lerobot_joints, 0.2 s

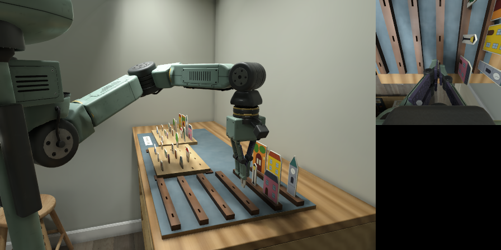R joints -1 111 86 104 69 89 32, 515 -386 108, 1 0 -100, 71 -71 1, 2. Torso joints 618. Base. Camera -54 -545 369, 84 49 -23, 50 -87 -1
{"j1.pos": -1.4, "j2.pos": 110.7, "j3.pos": 85.5, "j4.pos": 103.7, "j5.pos": 69.2, "j6.pos": 89.1, "j7.pos": 31.9, "grip.pos": 2, "t1.pos": 617.8, "forward.pos": 0.0, "left.pos": 0.0, "turn_left.pos": 0.0}

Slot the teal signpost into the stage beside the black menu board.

{"j1.pos": -8.6, "j2.pos": 110.9, "j3.pos": 82.9, "j4.pos": 106.0, "j5.pos": 68.2, "j6.pos": 90.7, "j7.pos": 36.1, "grip.pos": 0, "t1.pos": 617.7, "forward.pos": 0.0, "left.pos": 0.0, "turn_left.pos": 0.0}
